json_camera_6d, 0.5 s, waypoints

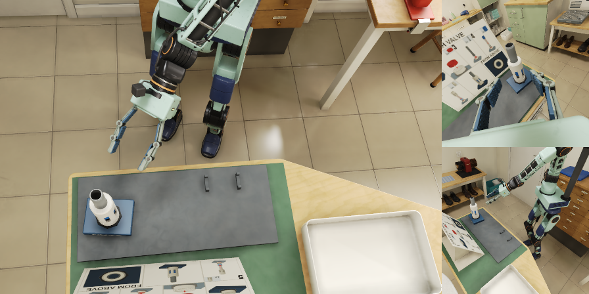R -226 18 1047, -46 86 20, -86 -49 12, 76. Camera 1216, 10 -38 -92
{"arm": {"position": [-0.226, 0.018, 1.047], "rotation": [-0.201, 0.121, -0.972, -0.863, -0.492, 0.117], "gripper": 0.076}}

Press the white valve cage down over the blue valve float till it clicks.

{"done": true}
